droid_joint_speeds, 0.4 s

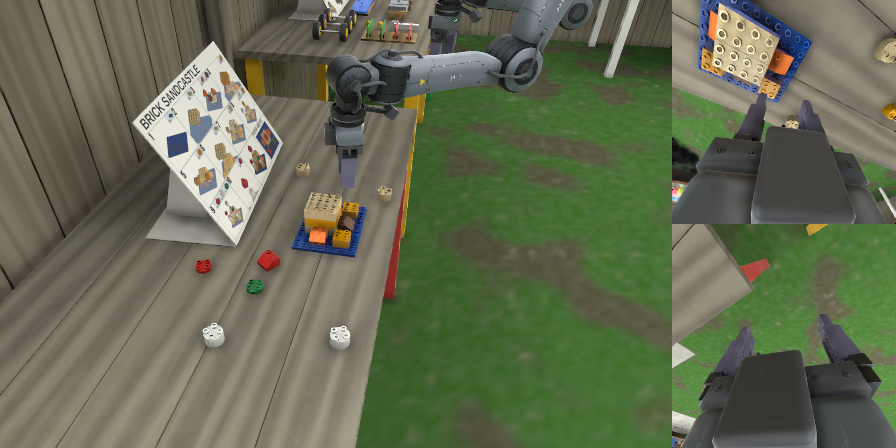R joints 10 -7 -40 97 3 -109 37, 391 38 140, 0 0 -100, 0 -100 0, 94. L joints 12 15 52 80 -2 -98 -14, 343 646 91, 0 0 -100, 60 -80 0, 48. Torso joints 487. Base. Camera -108 1413 660, 42 -67 -62, -85 -53 0

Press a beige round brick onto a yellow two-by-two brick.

[0.01, 0.00, 0.00, -0.01, 0.00, 0.00, 0.00, 0.00, -0.39, -0.45, -0.11, 0.56, 0.39, 0.03, 0.57, 0.49, 0.000, 0.000, 0.000, 0.000]
